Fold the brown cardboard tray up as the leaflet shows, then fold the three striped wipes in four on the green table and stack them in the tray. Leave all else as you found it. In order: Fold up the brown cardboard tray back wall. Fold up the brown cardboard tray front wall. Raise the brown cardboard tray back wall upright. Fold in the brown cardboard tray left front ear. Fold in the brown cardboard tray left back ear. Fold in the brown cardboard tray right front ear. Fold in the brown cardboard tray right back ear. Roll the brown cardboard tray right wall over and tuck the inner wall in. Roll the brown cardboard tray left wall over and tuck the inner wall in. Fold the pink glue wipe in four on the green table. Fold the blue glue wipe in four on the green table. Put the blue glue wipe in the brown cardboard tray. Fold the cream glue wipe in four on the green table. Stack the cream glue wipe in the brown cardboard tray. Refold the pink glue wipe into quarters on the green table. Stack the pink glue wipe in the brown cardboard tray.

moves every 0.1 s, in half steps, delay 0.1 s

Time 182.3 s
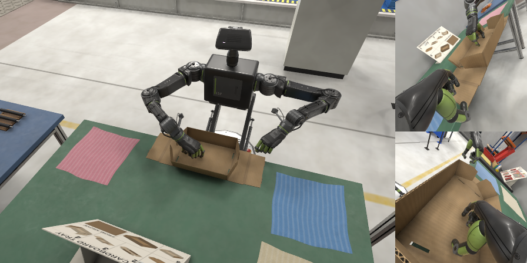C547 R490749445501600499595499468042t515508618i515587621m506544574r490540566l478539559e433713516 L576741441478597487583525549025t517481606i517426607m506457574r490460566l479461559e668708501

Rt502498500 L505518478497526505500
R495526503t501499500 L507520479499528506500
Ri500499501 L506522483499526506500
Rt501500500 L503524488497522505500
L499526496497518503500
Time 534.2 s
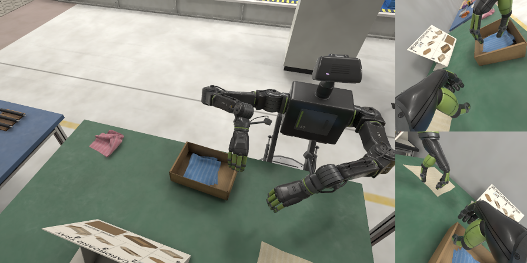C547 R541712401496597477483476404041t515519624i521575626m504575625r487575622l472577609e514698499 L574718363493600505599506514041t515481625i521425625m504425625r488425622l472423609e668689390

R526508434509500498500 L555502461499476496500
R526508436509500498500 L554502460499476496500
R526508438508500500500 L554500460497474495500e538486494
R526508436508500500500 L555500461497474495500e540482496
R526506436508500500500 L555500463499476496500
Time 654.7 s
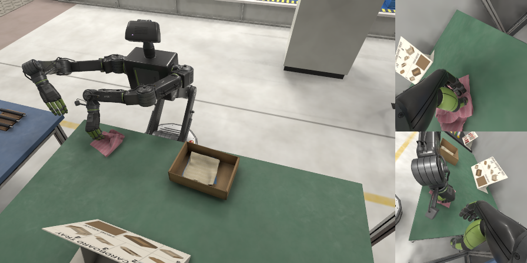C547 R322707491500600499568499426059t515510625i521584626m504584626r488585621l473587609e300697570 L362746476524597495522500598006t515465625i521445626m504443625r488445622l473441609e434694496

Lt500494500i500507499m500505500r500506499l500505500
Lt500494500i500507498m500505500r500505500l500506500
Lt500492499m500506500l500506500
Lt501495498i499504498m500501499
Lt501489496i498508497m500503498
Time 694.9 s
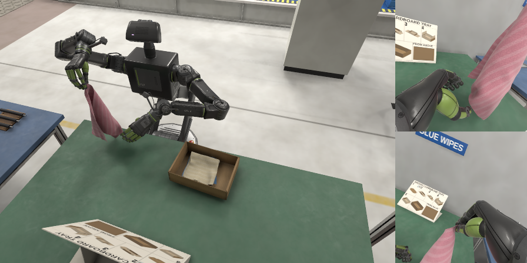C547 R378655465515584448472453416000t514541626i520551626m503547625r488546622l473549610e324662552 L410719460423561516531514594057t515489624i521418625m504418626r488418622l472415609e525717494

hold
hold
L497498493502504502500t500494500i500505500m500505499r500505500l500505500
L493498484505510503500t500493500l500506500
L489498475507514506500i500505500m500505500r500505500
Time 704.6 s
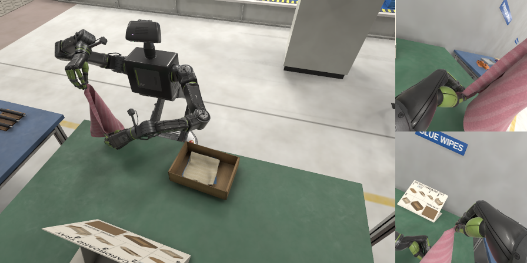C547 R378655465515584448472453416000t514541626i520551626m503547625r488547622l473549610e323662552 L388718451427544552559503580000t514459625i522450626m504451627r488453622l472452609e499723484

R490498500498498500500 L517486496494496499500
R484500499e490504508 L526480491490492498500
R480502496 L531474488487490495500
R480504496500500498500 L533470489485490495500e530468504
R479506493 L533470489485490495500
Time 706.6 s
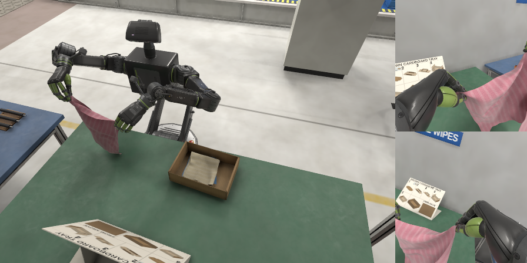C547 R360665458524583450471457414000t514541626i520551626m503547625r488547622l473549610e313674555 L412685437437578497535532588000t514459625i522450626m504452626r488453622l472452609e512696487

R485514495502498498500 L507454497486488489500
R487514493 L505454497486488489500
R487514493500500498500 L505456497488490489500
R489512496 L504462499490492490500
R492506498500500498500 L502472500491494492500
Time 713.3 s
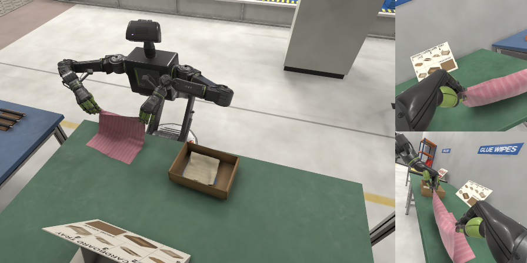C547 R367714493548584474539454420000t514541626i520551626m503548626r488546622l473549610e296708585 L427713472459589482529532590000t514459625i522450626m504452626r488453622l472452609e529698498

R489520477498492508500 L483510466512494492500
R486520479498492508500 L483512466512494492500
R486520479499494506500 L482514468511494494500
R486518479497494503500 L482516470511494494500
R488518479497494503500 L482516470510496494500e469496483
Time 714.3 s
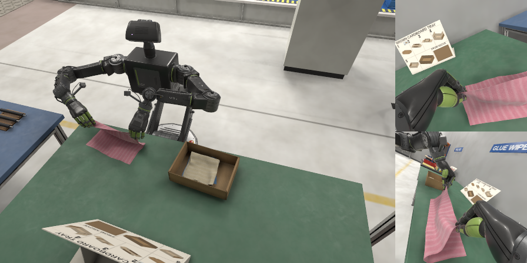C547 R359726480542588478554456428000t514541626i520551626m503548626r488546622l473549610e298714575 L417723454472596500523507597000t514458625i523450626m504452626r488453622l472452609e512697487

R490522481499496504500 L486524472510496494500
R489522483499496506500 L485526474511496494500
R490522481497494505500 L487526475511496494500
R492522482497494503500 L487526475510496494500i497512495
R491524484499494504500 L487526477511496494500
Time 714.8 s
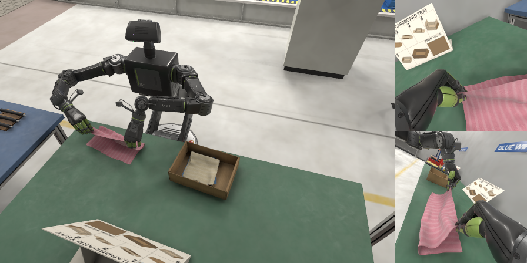C547 R356733475540589479559457432000t513542626i520551626m503548626r488546622l473549610e300717570 L413731447478597509519495598000t514458625i523450626m504452626r488453622l472452609e504699484

R491524484497494503500 L487528477511496494500
R493524484497494503500e505504485 L489530477510496494500
R493526486497496503500e504504489 L490530479510498494500
R494526489497496503500e507512487 L489530483510500494500
R496528489497496503500 L491532486508500493500
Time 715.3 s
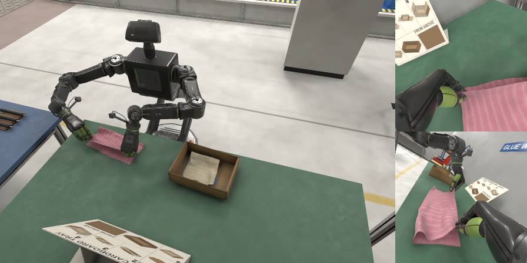C547 R353740470539590479564458435000t513542626i520551626m503548626r488546622l473549610e301720566 L410739441483597519516484597000t513458625i521448626m504452626r488453622l472452609e495701481

R496524491497496503500 L494528489505500495500
R497514495 L497518493505500497500
R500506500 L498508498
R502500500
hold
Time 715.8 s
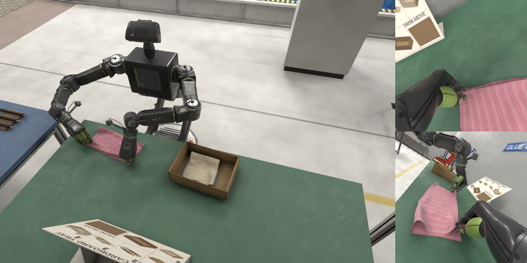C547 R352745468537590479566458438000t513542626i520551626m503548626r488546622l473549610e303723564 L408745438487596524516479596000t513458625i521448626m504452626r488453622l472452609e490704480

hold
hold
hold
R504496501
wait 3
Rt503519493i500490496m501497498r499503500l499502500 Lt503484494i499510496m500503498r499498500l500497500
Rt502504498i501502500m501508500r499508500l497512501 Lt502499498i500497500m499491500r499492500l498488501
Rt502486499i501516500m500518500r499525502l498518501 Lt502516500i500484500m500482501r499481501l499481501
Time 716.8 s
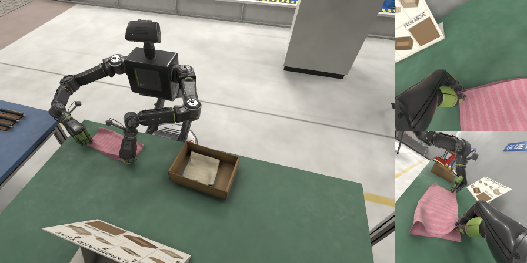C547 R352745468537590479566458438000t514542626i521551626m503548626r488547622l473549610e303723564 L408745438487596523516479596000t513458625i521448626m504452626r488453622l472451609e490704480

Rt501480499i500523501m500522500r500519500l500519500 Lt502522500i500480500m500480500r500479500l500478500
Rt502478498i499522498m501517499r501512499 Lt501522500i500481499m501486499r501485500
Rt500488499i500511499m501510500r501507498l501507499 Lt500511500i500491499m500489499r501490499l502492499
Rt500496500m501504500l501506499 Lm500494500l501496499
Ri500499500r500504500 Lr500496500
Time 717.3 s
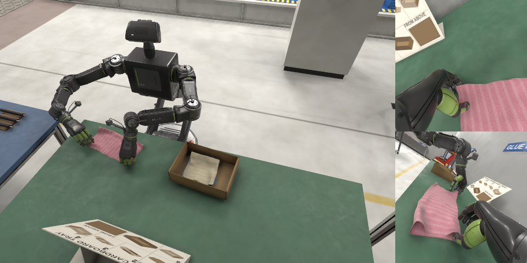C547 R352745468537590479566458438037t515521624i521573625m504571625r488569621l472571610e303723564 L408745438487596523516479596036t515479624i521427625m504430625r488430622l472427610e490704480

Rt500501500 Lm500499500
Rt500501500 Ll500499500
hold
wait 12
R502490500 L502496492
R500480500500502500500 L501492484
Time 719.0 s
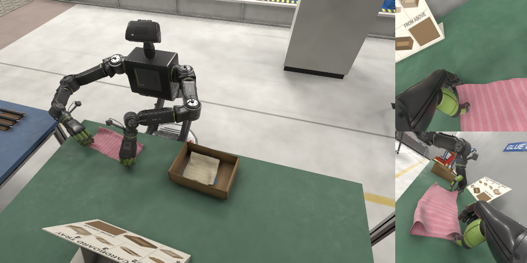C547 R352745468537590479566458438037t515521624i521572625m504573625r488573621l473575609e303723564 L408745438487596523516479596038t515480625i521427625m504426625r488426622l472424609e490704480

R500470502502504500500 L498484481498504502500
R499466504503506503500 L498474481496508501500
R501464506505512505500 L497466485494512499500
R502464509505518505500 L496464491492518498500
R503466513507522506500 L497462497490520500500e502478502
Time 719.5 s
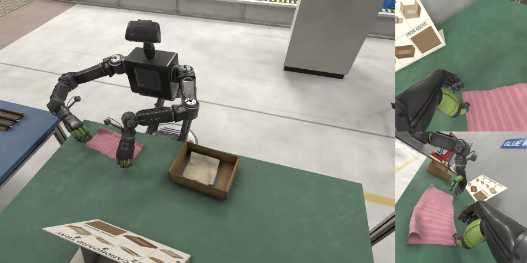C547 R352737469534592479562461432037t515521624i521572625m504573625r488573621l473575609e302718564 L407739433489597521523482596038t515480625i521427625m504426625r488426622l472424609e487702480

R503468513509522506500 L497464503490520500500e503478503
R505470513507522508500e494466511 L496466509490522498500e503484503
R507476516507522506500 L495472515492524498500e502494500
R509480516509522506500 L492472519494524501500
R509486516509522504500 L493476523494524501500
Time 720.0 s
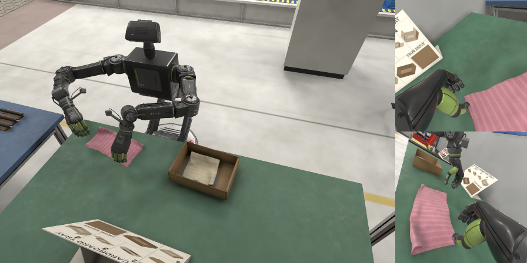C547 R352730472525595479548470418037t515521624i521572625m504573625r488573621l473575609e300710568 L406731435493599515542489590038t515480625i521427625m504426625r488426622l472424609e488697481

R509488516509522504500 L493474525492526500500
R510490519509522504500 L491474525494526501500
R511490517509522504500 L491476523494524501500
R509492516509522504500 L493478523494524501500
R509492514507518504500 L496480520494520501500
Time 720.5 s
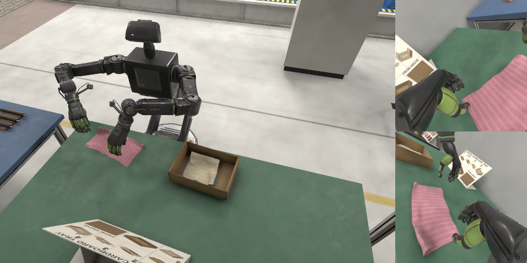C547 R354728477517597484530479407037t515521624i521572625m504573625r488573621l473575609e299705569 L403725441496599509562495578038t515480625i521427625m504426625r488426622l472424609e489696481

R508494510505512503500 L497484514496514499500
R505496505 L498490508
R502498502500502500500 L499496504500502500500
R502498502
hold
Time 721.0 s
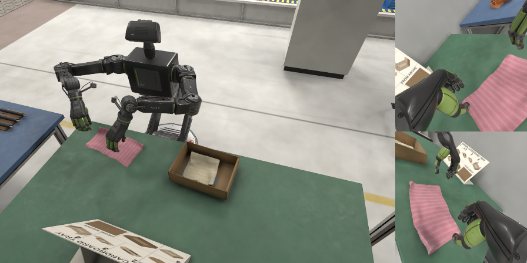C547 R355727478515598485523482404037t515521624i521572625m504573625r488573621l473575609e300703569 L402722443497600507569496572038t515480625i521427625m504426625r488426622l472424609e489696481

Lt500505500i500494500m500495500r500495500l500494500
R505500505502504500500 L502500502500504500500t500517500i500482500m500483500r500485500l501486500
R508504512504510501500 L501500506498508500500t500528499i500472500m500473500r500477501l500478496
R510508519506514501500 L500500510498512502500t500527498i500474499m500474500r500477500l500480494
R513512523508518502500 L499502512498514502500m500483499r500484499l500486494
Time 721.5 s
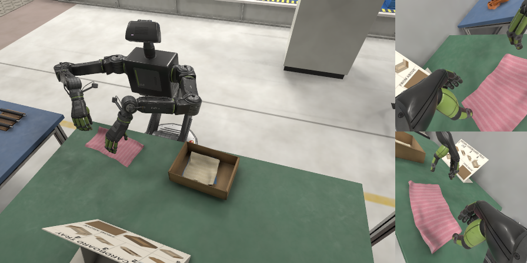C547 R356728480514598487518484403037t515521624i521572625m504573625r488573621l473575609e300703569 L402722444498600507572497569081t515500625i521403626m504406626r487408623l472406607e489696481

R515514524508520502500 L497504512498516502500r500489499
R513514523508520502500 L495502513498518502500
R513512523508520502500 L497502514498518500500
R515512524508520502500 L497502514498516500500
R515512524508520502500 L497502514498516502500
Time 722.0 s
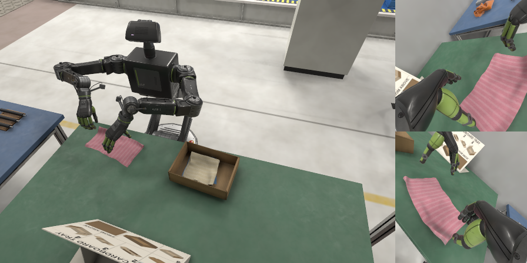C547 R359732486511599492500492400037t515521624i521572625m504573625r488573621l473575609e300702568 L400724447498600505582499557096t515512623i521396625m504394625r487393622l473397603e490698481

R513514525508520502500 L497502514498518502500
R513514525508520502500e507488485 L497502512498516500500e500502500
R513514523508520502500 L495502513498516500500
R512516521506514501500 L497502514498518502500
R510520521504508501500 L497504514498518502500
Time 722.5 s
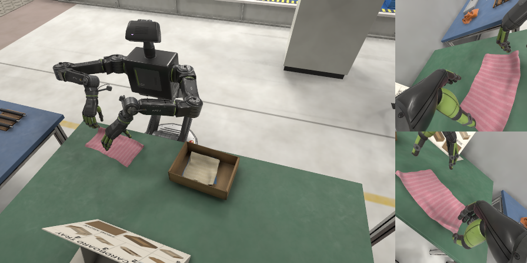C547 R362737493509600497481499402037t515521624i521572625m504573625r488573621l473575609e301700564 L399725450499600503590500544096t515512623i521396625m504394625r487393622l473397603e490699481

R508522520504504501500 L497502514498516502500
R508522520 L497502514498516500500
R508522520500500500500 L497502512498516500500
R510520521 L495502513498518502500
R509516522 L497502514498518502500
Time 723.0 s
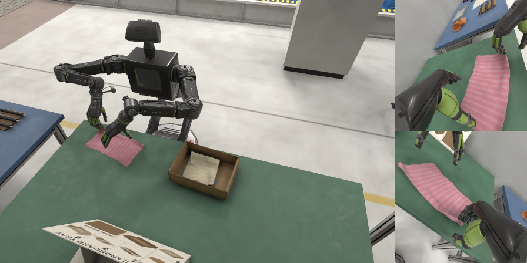C547 R364743498509600498479500402037t515521624i521572625m504573625r488573621l473575609e301703564 L398726453498600501596501529096t515512623i521396625m504394625r487393622l473397603e490702480

R511514525 L497504512498516500500
R510510521 L498504510498512500500
R507506514 L498500508500508500500
R504504509 L501498504500506500500
hold
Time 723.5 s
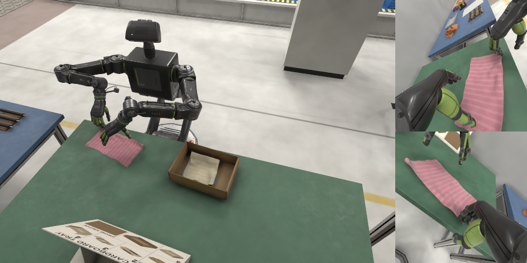C547 R366747503509600498479500402037t515521624i521572625m504573625r488573621l473575609e301704565 L397727455498600500599501517096t515512623i521396625m504394625r487393622l473397603e489703480

hold
hold
hold
hold
hold
L502498502
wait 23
R502496500t500499500i500501500m500501500r500502500l500501500
R500490502t500493500i500507500m500507500r500507500l500507500 L499502504500502502500
R498482502 L494506507500506502500
R495472503 L489510512500510500500
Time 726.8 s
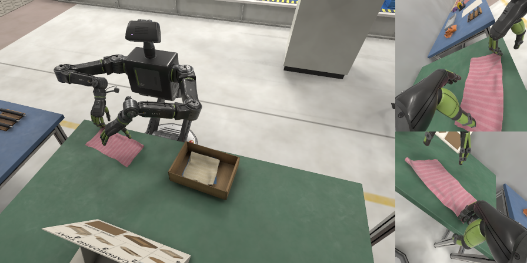C547 R366746503509600499479500402040t515520624i521574625m504574625r488575621l473577609e300704566 L397728455498600500599502516096t515512623i521396625m504394625r487393622l473397603e489704480

R493466503 L484514515500514500500
R489466504497502497500 L484518515500514500500
R483468504493504492500 L485516513500514500500
R476470507490504490500 L484516515500514500500e486506497
R472474508490502490500 L484516517500516502500e488504497
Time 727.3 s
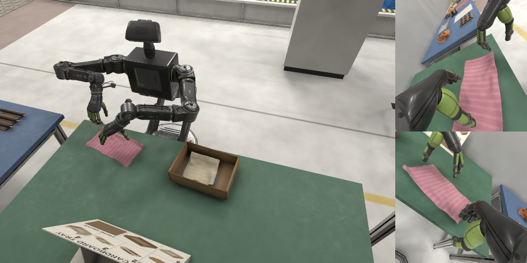C547 R363738503511599496478498403050t515514624i521579625m504580625r488579621l473582609e299702570 L393732459498600500600502504096t515512623i521396625m504394625r487393622l473397603e486707480

R474476509490502490500 L486516515500516502500e486510499
R474476507488504489500 L487518514500514500500
R474474507488504487500 L487518512500510500500
R472474506490502488500 L490520510500508500500
R472474506490502488500 L494522507500506500500
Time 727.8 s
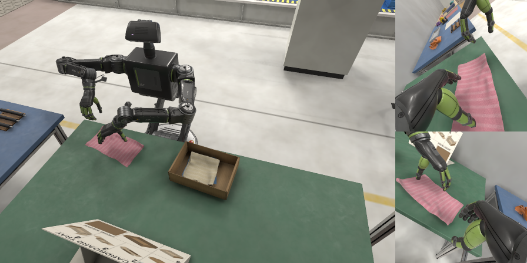C547 R356732505521597485474491404050t515514624i521579625m504580625r488579621l473582609e296703586 L388737462498600500600502491096t515512623i521396625m504394625r487393622l473397603e482709480

R474476507490504490500 L497524505500504500500
R474476509488504489500 L497526503500504502500
R474476507488502489500 L497524503
R478480506492502490500 L499520504500502500500
R487484505495502493500 L499512504
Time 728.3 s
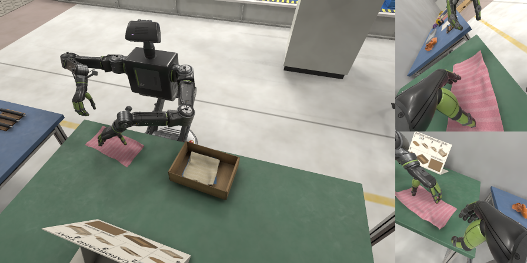C547 R348725506531592475470484406050t515514624i521579625m504580625r488579621l473582609e296705601 L386744463497600500599503487096t515512623i521396625m504394625r487393622l473397603e481713480

R495490503 L500506502
R500496500498500500500
R502498500
hold
hold
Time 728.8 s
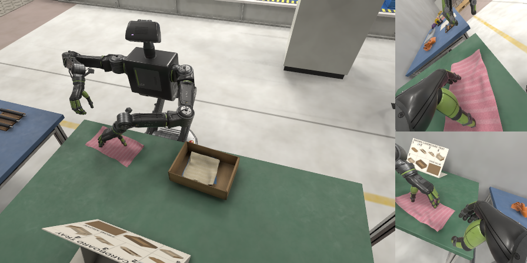C547 R346723506534590472469483407050t515514624i521579625m504580625r488579621l473582609e297705605 L386746464498600500599502486096t515512623i521396625m504394625r487393622l473397603e480714480

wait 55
L502500500
L502504500
hold
L503504503
L503504503
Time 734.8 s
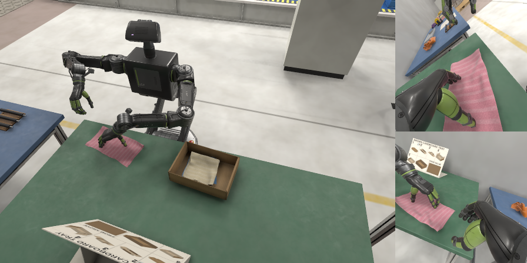C547 R346723506534590472469483406050t515514624i521579625m504580625r488579621l473582609e297705605 L386747464498600501599502486096t515512623i521396625m504394625r487393622l473397603e480715480

L502504500
L502502500
L502504500
hold
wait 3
L504504501500498500500m500499501
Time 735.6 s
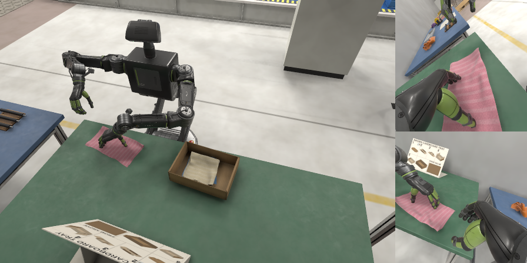C547 R346723506534590472469483407050t515514624i521579625m504580625r488579621l473582609e297705605 L386748464498600500599502486096t515513623i521396625m504394625r487393622l473397603e480715480

L504504501500488500500
L504504501500480500500t500499500
L506504501500476500500
L506504501500476500500m500502500
L506504501500476500500
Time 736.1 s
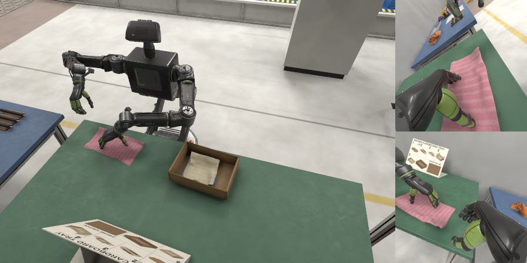C547 R346723506534590472469483406050t515514624i521579625m504580625r488579621l473582609e297705605 L386748464498600500600502500096t514512623i521396625m504392625r487393622l473397603e483715480

L505504503500476500500t502499500
L505504503500476500500t502498500
L506504501502476500500t503497500m499502500
L506504501502476500500t503496501m499502501
L504504501500474500500
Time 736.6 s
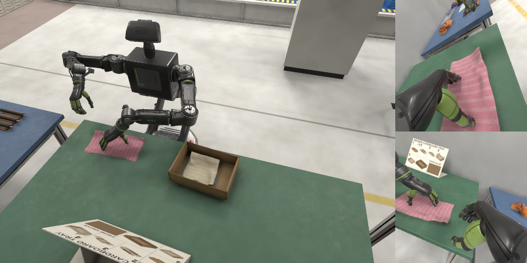C547 R346723506534590472469483407050t515514624i521579625m504580625r488579621l473582609e297705605 L387748464497600499598503522096t515511622i521396625m504393625r487393622l473397603e485714480

L503504503500474500500
L505504503500476498500
L506504501500476498500
L506504501500476500500
L505504503502476500500m500502500
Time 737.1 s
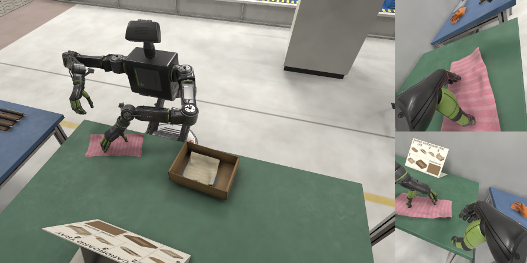C547 R346723507534590472469483407050t515514624i521579625m504580625r488579621l473582609e297705605 L387748464498600498590502543096t516509623i521396625m504393626r487393622l473397603e486712480

L505504503502476500500
L503506503500476500500
L503504503500476500500
L505504503500476500500
L506504501500476500500m499501500
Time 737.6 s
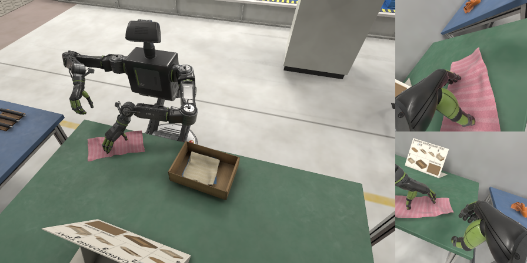C547 R346723506534590472469483407050t515514624i521579625m504580625r488579621l473582609e297705605 L388748464498600498579503562096t515509623i521396625m504394625r487393622l473397603e485712480

L504504501500476500500
L503504503500476500500
L503504503500476500500t502499500
L503504503500476500500
L506504501500476500500m500500501
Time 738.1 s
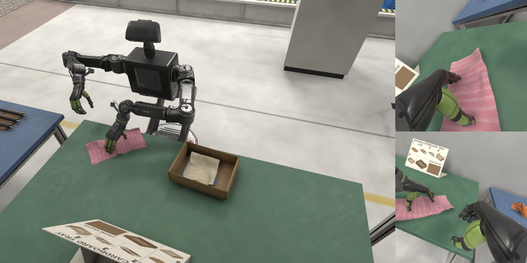C547 R346723506534590472469483407050t515514624i521579625m504580625r488579621l473582609e297705605 L389748465499600498564503577096t515509623i521396625m504394625r487393622l473397603e482711480

L506504501500474500500
L505504503500474500500
L503504503500476500500m500501500
L504504501500476498500
L506504501500476498500
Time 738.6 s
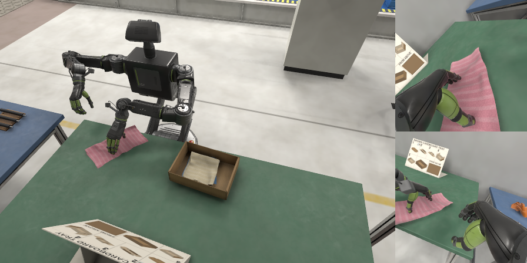C547 R346723506534590472469483407050t515514624i521579625m504580625r488579621l473582609e297705605 L389748465499600497545503589096t516509623i521396625m504393625r487393622l473397603e478711480

L505504503500476500500
L505504503500476500500
L503504503500476500500
L504504501500476500500
L504504501500476500500
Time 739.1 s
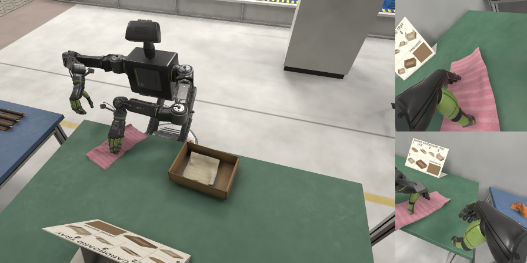C547 R346723506534590472469483407050t515514624i521579625m504580625r488579621l473582609e297705604 L390748465499600497524503597096t516509623i521396625m504393625r487393622l473397603e473711480

L506504501500476500500
L506504501500476500500
L503504503500474500500
L503504503500474500500m499502500
L503504503500480500500
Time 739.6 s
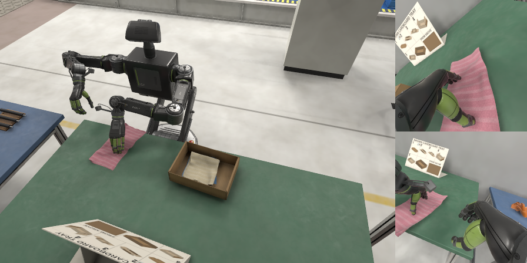C547 R346723506534590472469483407050t515514624i521579625m504580625r488579621l473582609e297705604 L391748465500600497502503600096t516509623i521396625m504393625r487393622l473397603e468711481

L504504501500490500500
hold
hold
Lm500500501
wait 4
Lt501499501
Lm500499500
hold
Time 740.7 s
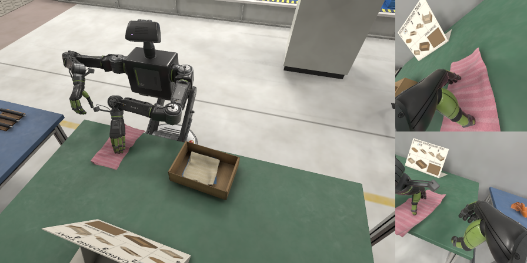C547 R346723507534590472469483407050t515514624i521579625m504580625r488579621l473582609e297705604 L391748465500600497496503600096t516509623i521396625m504394626r487393622l473397603e465712481

Lt501499500
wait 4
Lm500500499
hold
hold
hold
Lm500500501
hold
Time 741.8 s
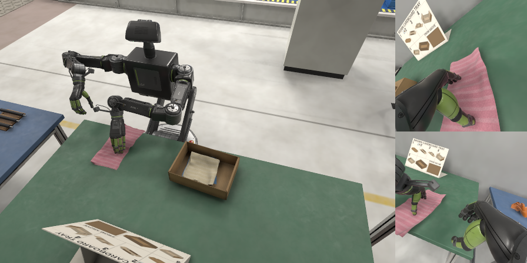C547 R346723507534590472469483407050t515514624i521579625m504580625r488579621l473582609e297705604 L391748465500600498496502600096t516509623i521396625m504393625r487393622l473397603e465712481

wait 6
Lm501501500
hold
hold
hold
hold
hold
Lt500499500
hold
Lm500500501
Lt500498501
hold
Lm499501500
Lt501499500
hold
hold
hold
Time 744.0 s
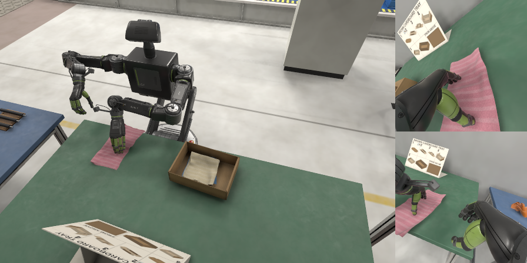C547 R346723507534590472469483407050t515514624i521579625m504580625r488579621l473582609e297705604 L391748465500600497496503600096t515509623i521396625m504394625r487393622l473397603e465712481

hold
hold
Lm500501500
hold
Lt501498501
hold
hold
Lt501499500
hold
Lm501500500
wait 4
Lm500501501
L502504502
L503504505
L503504507
hold
